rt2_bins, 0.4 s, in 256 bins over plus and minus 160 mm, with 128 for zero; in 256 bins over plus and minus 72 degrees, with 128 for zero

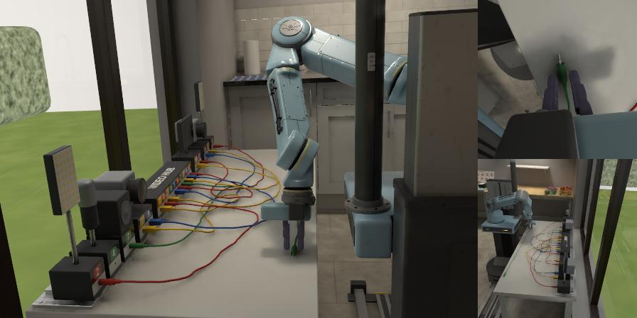R -32 327 20, -21 2 -98, 4 100 1, 18. Base. Camera -973 291 469, 95 15 -26, 14 -99 -6

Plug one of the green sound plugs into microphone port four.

0 128 127 122 128 128 128 192 128 128 128
